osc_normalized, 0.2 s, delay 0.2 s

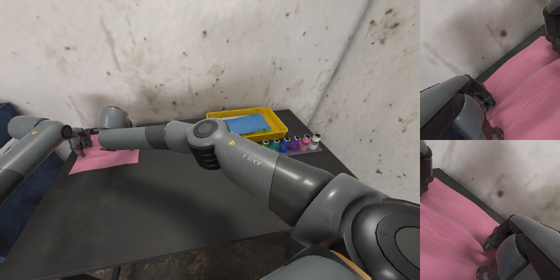R 739 82 817, 1 2 -100, 97 -23 0, 38, tips 17 16 124, 25 62 125, 6 80 125, -14 61 121. L 777 269 817, 1 0 -100, -98 21 -1, 39, tips 17 -14 124, 26 -71 125, 6 -69 125, -14 -60 121. Base. Camera 125 -32 1311, 68 -28 -68, -38 -92 0

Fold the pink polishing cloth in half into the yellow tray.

[0.000, 0.000, 0.000, 0.000, 0.000, 0.000, 0.93, 0.012, 0.180, -0.043, -0.001, -0.061, -0.029, 0.000, -0.047, -0.007, 0.001, 0.047, 0.000, 0.000, 0.000, 0.000, 0.000, 0.000, 0.000, 1.00, 0.014, -0.152, -0.057, -0.007, 0.082, -0.033, 0.000, 0.047, -0.014, 0.001, 0.008, 0.000, 0.000, 0.000, 0.000]
